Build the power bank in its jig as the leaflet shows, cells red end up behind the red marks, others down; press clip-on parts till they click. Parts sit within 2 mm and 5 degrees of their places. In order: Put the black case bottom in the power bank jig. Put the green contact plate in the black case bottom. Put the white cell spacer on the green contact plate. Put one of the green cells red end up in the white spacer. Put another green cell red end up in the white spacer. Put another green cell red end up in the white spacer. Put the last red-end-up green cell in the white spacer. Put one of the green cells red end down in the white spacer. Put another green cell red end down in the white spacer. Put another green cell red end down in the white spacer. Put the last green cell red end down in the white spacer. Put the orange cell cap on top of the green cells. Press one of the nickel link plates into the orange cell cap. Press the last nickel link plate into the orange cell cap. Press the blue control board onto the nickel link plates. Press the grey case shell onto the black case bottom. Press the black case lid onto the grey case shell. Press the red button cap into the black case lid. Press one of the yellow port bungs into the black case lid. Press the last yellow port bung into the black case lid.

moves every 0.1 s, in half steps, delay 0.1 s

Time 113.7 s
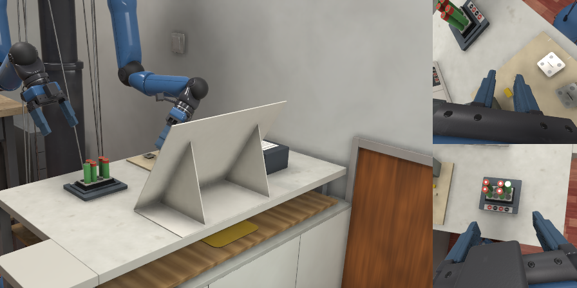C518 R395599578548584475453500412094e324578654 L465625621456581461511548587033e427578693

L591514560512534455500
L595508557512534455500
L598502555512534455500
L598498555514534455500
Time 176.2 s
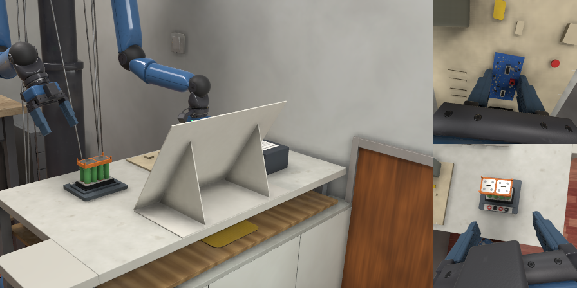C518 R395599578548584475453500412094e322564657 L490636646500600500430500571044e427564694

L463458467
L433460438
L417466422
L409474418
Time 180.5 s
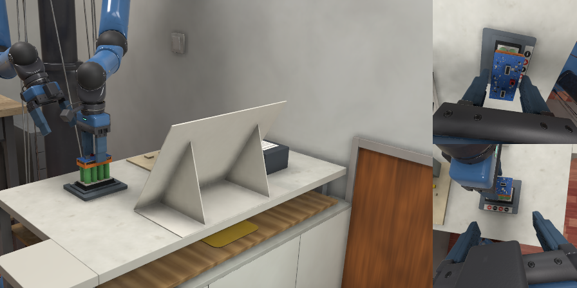C518 R395599578548584475453500412094e322564657 L420617570500600500430500571054e418548649

hold
L502482502500500500524
L510466505
L542466524
L574474545
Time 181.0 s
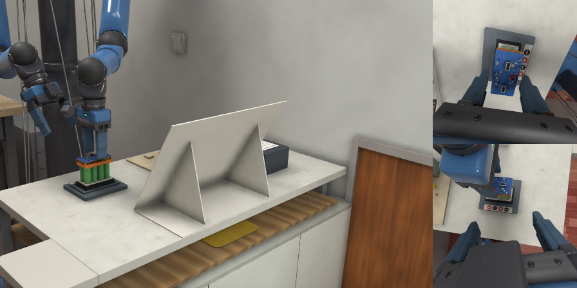C518 R395599578548584475453500412094e322564657 L422612571500600500430500571064e420550652

L593486556
L603496561
L603502563
L601506563
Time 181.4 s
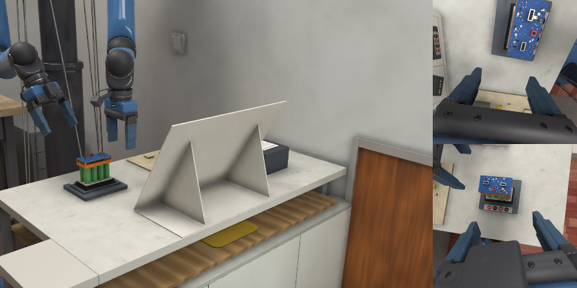C518 R395599578548584475453500412094e322564657 L443610583500600500430500571078e427555662

L601506561
L601502559
L599496559
L595494557
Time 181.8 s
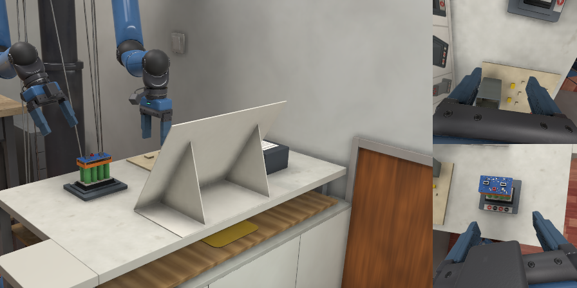C518 R395599578548584475453500412094e322564657 L465611597499600500430500571078e433557670

L582500549
L563506542
L538512525
L517516512
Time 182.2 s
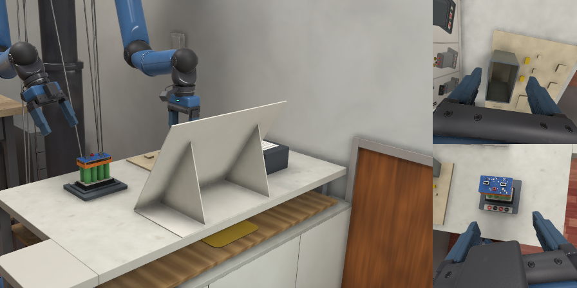C518 R396599578548584475453500412094e322564657 L482611607500600500430500571078e437558673

L506510505
hold
L500500500
hold
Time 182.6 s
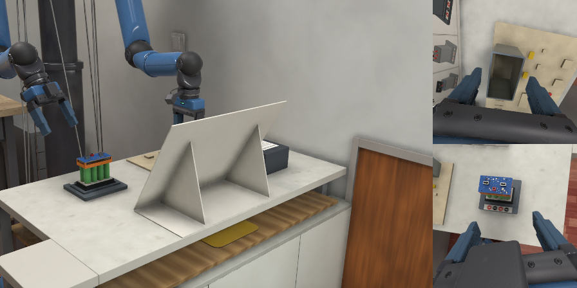C518 R395599578548584475453500412094e322564657 L483613608500600500430500571078e437558673

L502502502500500500496
L507508507
L511518511
L507538509500500500506
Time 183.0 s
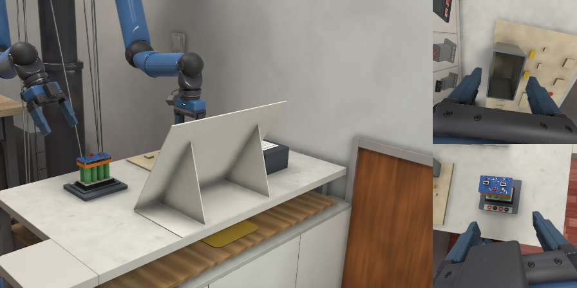C518 R395599578548584475453500412094e322564657 L485615609500600500430500571074e438558673

L504554504
L502548502
L500530500
L500514500
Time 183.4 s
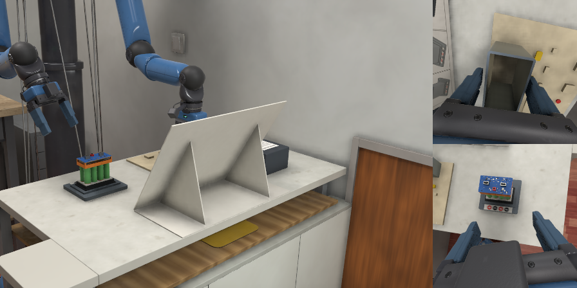C518 R395599578548584475453500412094e322564657 L485625610500600501430499571074e438558673

hold
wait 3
L498500500500500500460
L500500500500500500460
L500500500500500500460
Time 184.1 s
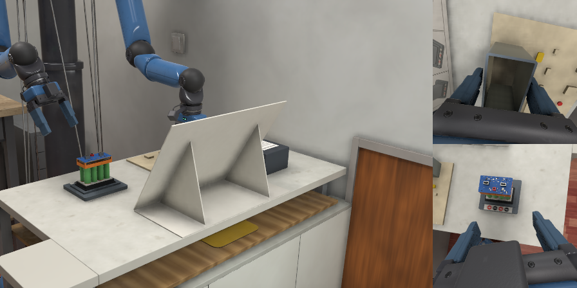C518 R395599578548584475453500412094e322564657 L485626610500600500430500571073e438558673

hold
L500498500500500500490
L500498500500500500490
L500498500500500500490
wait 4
L498480498
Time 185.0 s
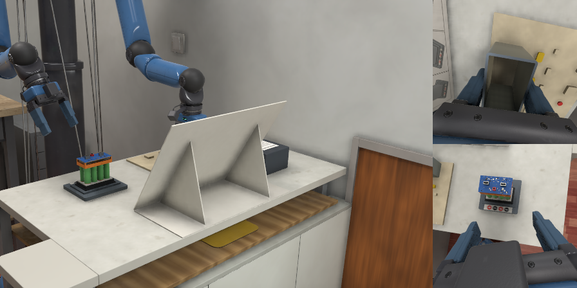C518 R395599578548584475453500412094e322564657 L485626610500600500430500571063e438558673

L489458493
L460446472
L430442452
L411444442
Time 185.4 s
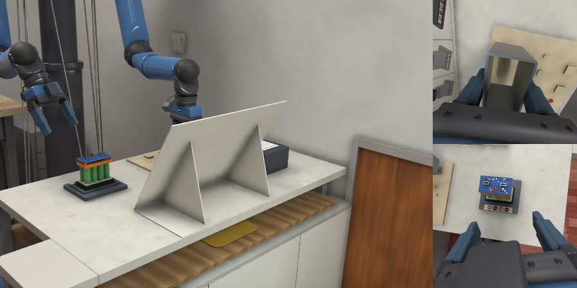C518 R396599578548584475453500412094e322564657 L477615604500600500430500571063e435558672

L401448439
L401446441
L403444443
L401448441
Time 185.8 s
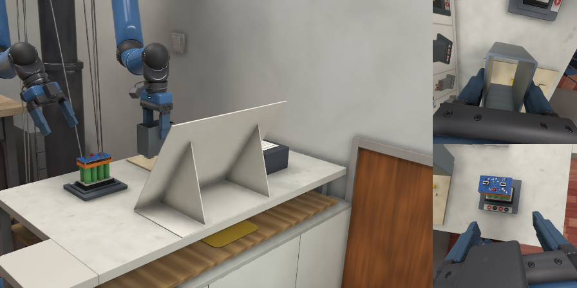C518 R395599578548584475453500412094e322564657 L455603590500600500430500571063e429556665

L399456439
L399470435
L399488437
L410502446
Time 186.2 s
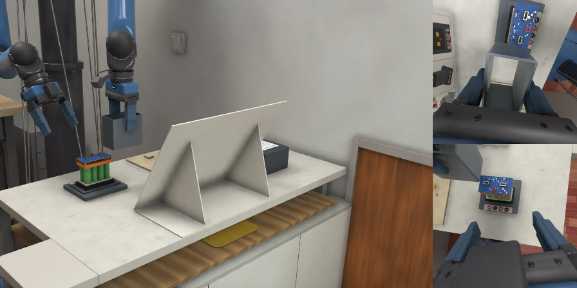C518 R395599578548584475453500412094e322564657 L432597577500600501430500571063e423551654

L427508459
L450510473
L471510485
L486506495
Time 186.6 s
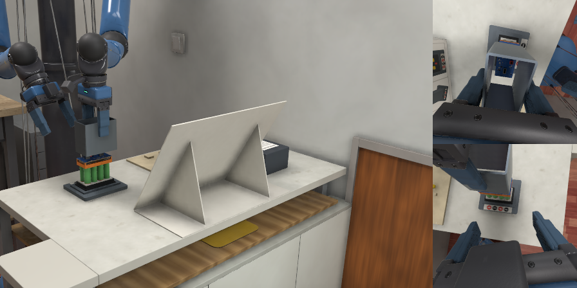C518 R395599578548584475453500412094e322564657 L420599570500600501430499571063e419548649

L496504500
hold
hold
hold
L500510500
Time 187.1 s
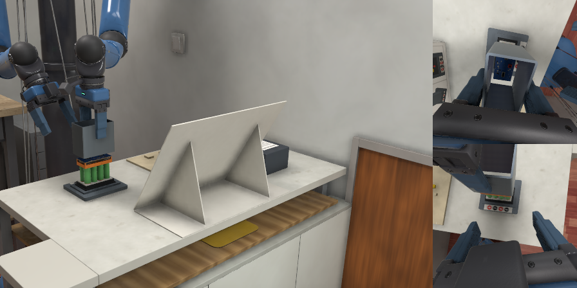C518 R395599578548584475453500412094e322564657 L420600570500600500430500571063e418548649

L500526500
L500542502
L500552502
L500558502
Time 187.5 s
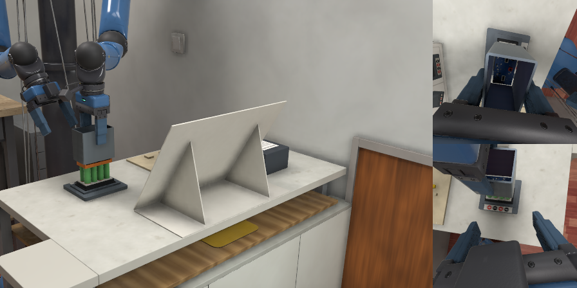C518 R395599578548584475453500412094e322564657 L420607570500600501430499571063e418548649

L500556500
L500544500
L500530500
L500514500
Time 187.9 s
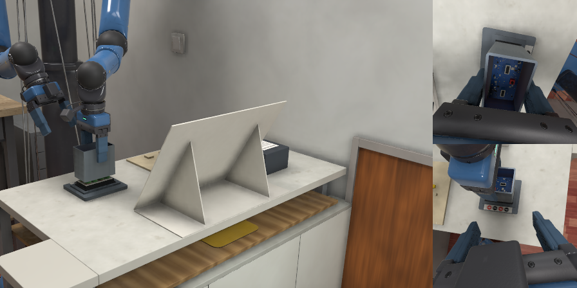C518 R395599578548584475453500412094e322564657 L420619570500600501430499571063e418548648

hold
hold
L496496502501500494500
L494496501499498492500
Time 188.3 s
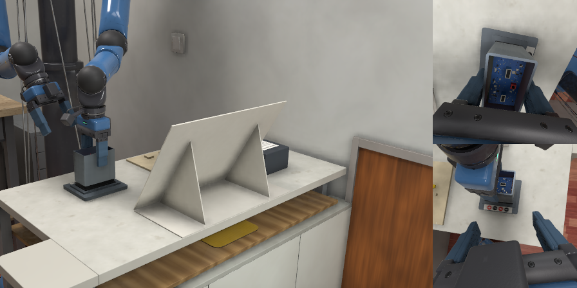C518 R395599578548584475453500412094e322564657 L420620570500600500430500571063e418548648

L496500500499498494500
L498504500500500498500
L502504500
L506502501
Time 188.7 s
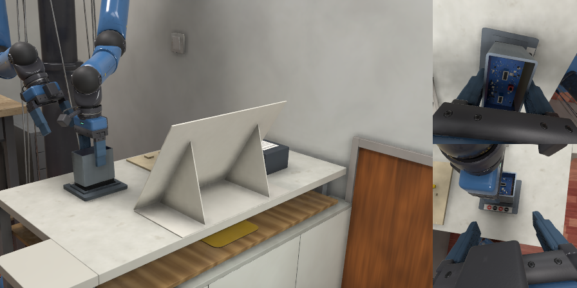C518 R395599578548584475453500412094e322564657 L419620570504600500430503571063e417548648

L508502501502500502500
L506504501501500506500
L502506500
L500506500
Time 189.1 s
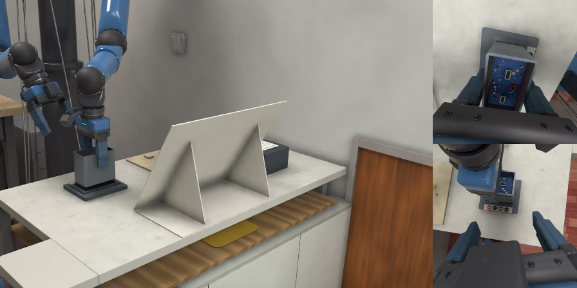C518 R395599578548584475453500412094e322564657 L420621570500600501430499571063e419547648

hold
hold
hold
L498500502
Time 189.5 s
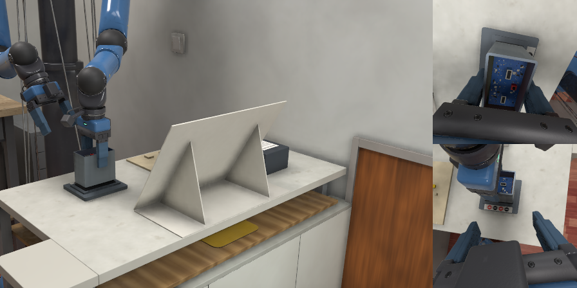C518 R395599578548584475453500412094e322564657 L420621570500600501430499571063e419547647

L498496502
L498492500
L500492500
L500494500
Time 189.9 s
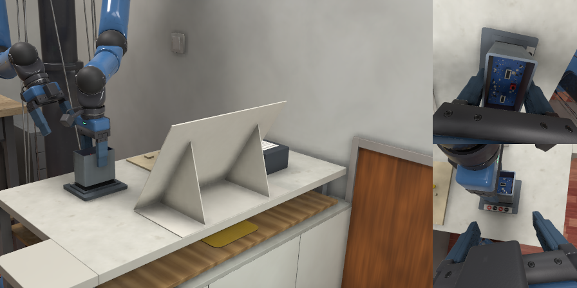C518 R395599578548584475453500412094e322564657 L420620569501600501430500571063e418548648

hold
hold
hold
L496498502500500496500
L494498501499500494500
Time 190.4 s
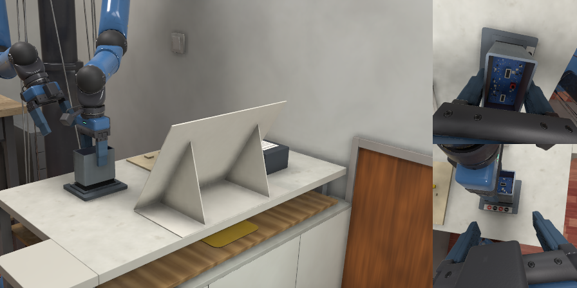C518 R395599578548584475453500412094e322564657 L420620570501600501430500571063e418547648

L496500502498500496500
L498502502500500498500
L502502502
L504502500
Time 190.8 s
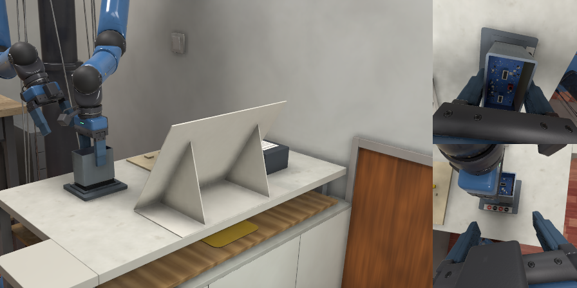C518 R395599578548584475453500412094e322564657 L419620570504600500430502571063e417548648

L506502501500500504500
L506502501501500508500
L502502500
L500502500
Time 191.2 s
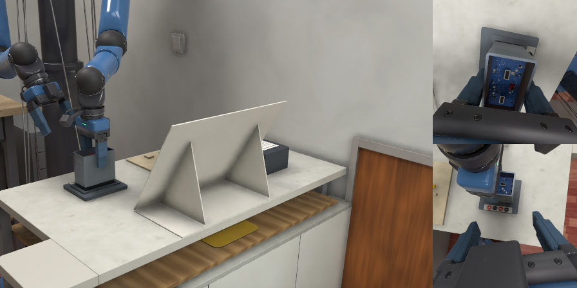C518 R395599578548584475453500412094e322564657 L420621570500600501430499571063e418547648

hold
hold
L498504500
L498508500
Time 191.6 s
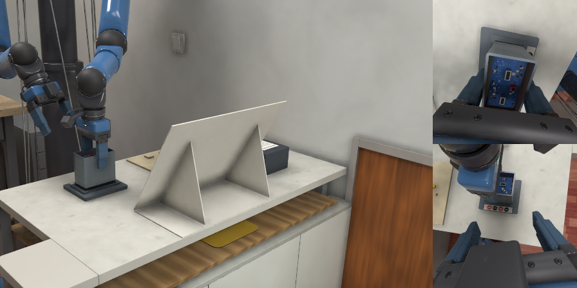C518 R395599578548584475453500412094e322564657 L420622570500600501430499571063e418547648

L500510500
L500510502
hold
L500508500
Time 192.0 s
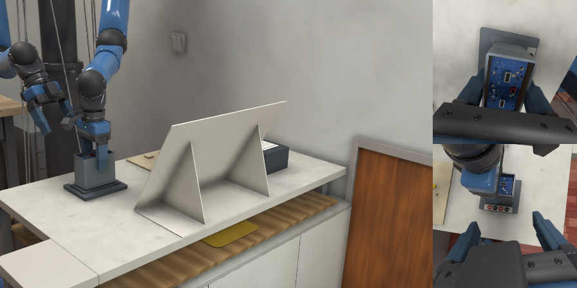C518 R395599578548584475453500412094e322564657 L420623570500600500430500571063e418547647

L500504500
L500500500
hold
hold
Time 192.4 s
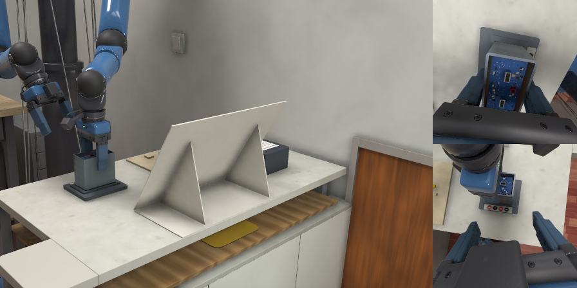C518 R395599578548584475453500412094e322564657 L420623570500600501430500571063e418547647

hold
L500500500500500500514
L500500500500500500512
hold
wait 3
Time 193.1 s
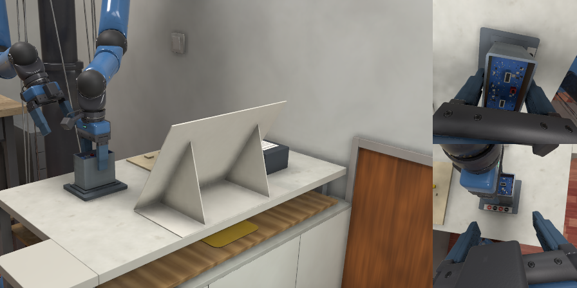C518 R395599578548584475453500412094e322564657 L420623570500600501430500571075e418547648

hold
hold
L500482502
L500464502
L504448504
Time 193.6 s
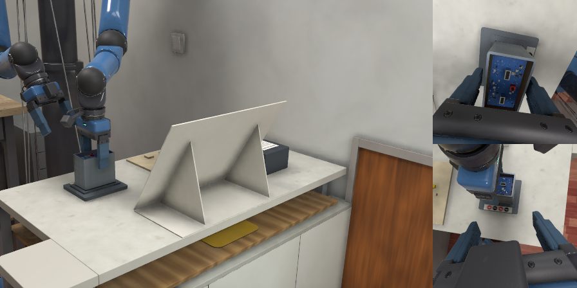C518 R395599578548584475453500412094e322564657 L420619570500600500430500571075e418548649

L513442513
L543462540
L572486569502500500500
L585504586
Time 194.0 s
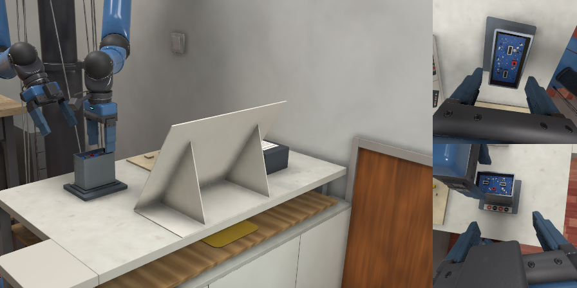C518 R395599578548584475453500412094e322564657 L429610578500600501430500571075e421553658

L584512590
L582514592
L580514593
L578516589
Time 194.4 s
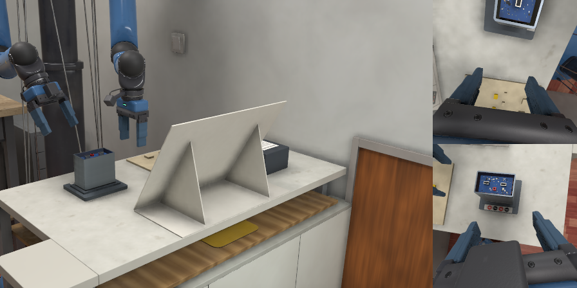C518 R396599578548584475453500412094e322564657 L447613598500600501430499571075e425560674

L580518589
L584520590
L585522588500500500500
L585522586
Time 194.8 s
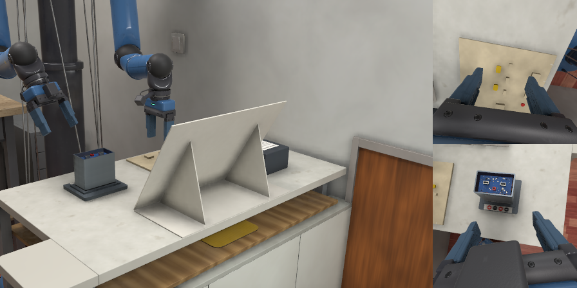C518 R395599578548584475453500412094e322564657 L465617618499600500430499571075e426563687

L583522586
L583518588
L585516586
L585514586
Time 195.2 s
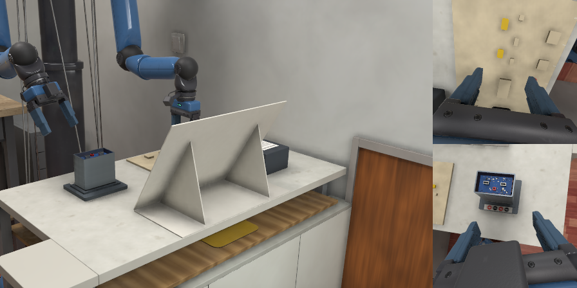C518 R395599578548584475453500412094e322564657 L486621639499600500430499571075e427563692

L584512590
L580510589
L573512587500500498500
L559514578
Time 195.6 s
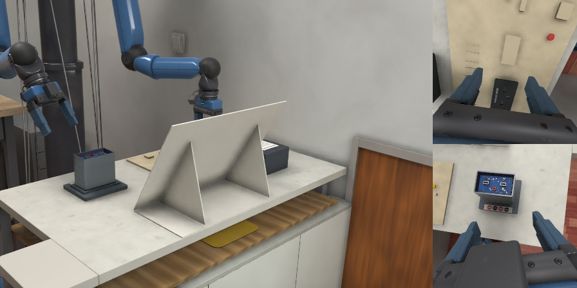C518 R395599578548584475453500412094e322564657 L501624657499600500430500571075e431563694

L545516564
L529520541
L514520521
L505510508
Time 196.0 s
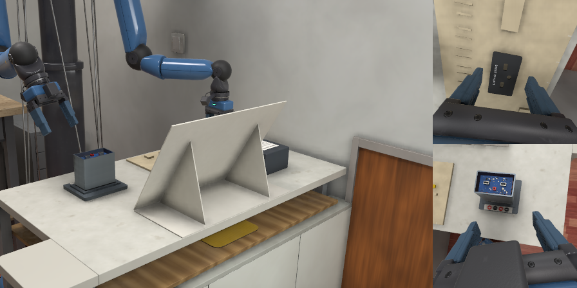C518 R395599578548584475453500412094e322564657 L508628667500600500430500571075e434563695

L502502502
hold
hold
L507516507500500500494
L515532513
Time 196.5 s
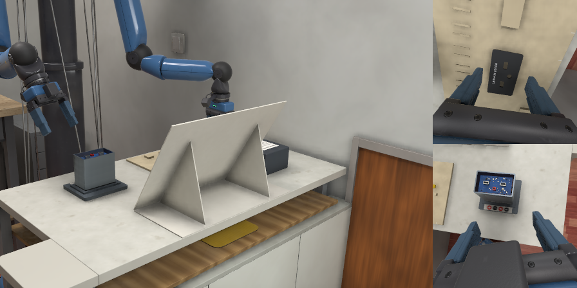C518 R395599578548584475453500412094e322564657 L509629667500600500430500571075e434563695

L511536509500502500500
L504534502500502500504
L500520502
hold
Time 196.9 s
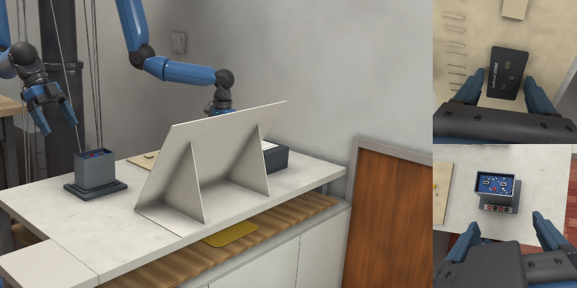C518 R395599578548584475453500412094e322564657 L510636669500600500431499572069e437562694

L498500500
hold
hold
hold
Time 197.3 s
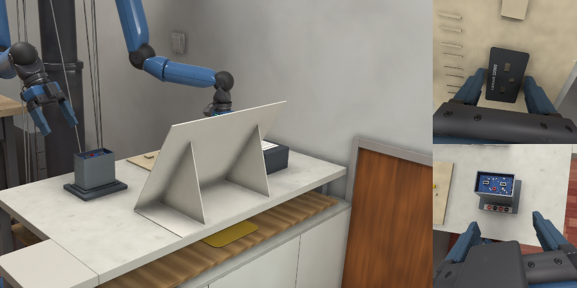C518 R395599578548584475453500412094e322564657 L510637669500600500431500572069e436562694

L500498500500500500460
L500498500500500500460
L500500500500500500460
hold
L500500500500500500490
L500500500500500500490
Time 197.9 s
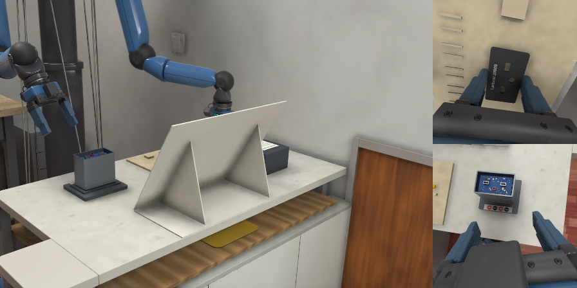C518 R395599578548584475453500412094e322564657 L510637669500600500431500572058e437562694

L500500502500500500490
hold
hold
L500500500
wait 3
L498480496
L491462485
L470458453
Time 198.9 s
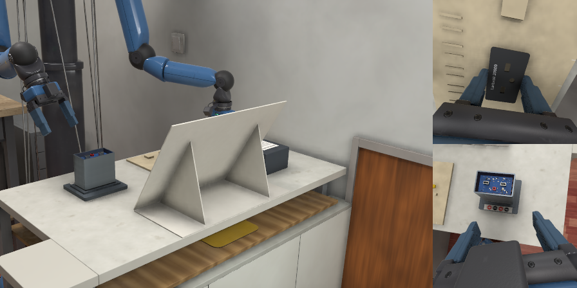C518 R395599578548584475453500412094e322564657 L510634668500600500431500572058e435562694

L449462421
L432470406
L422478403
L418480404
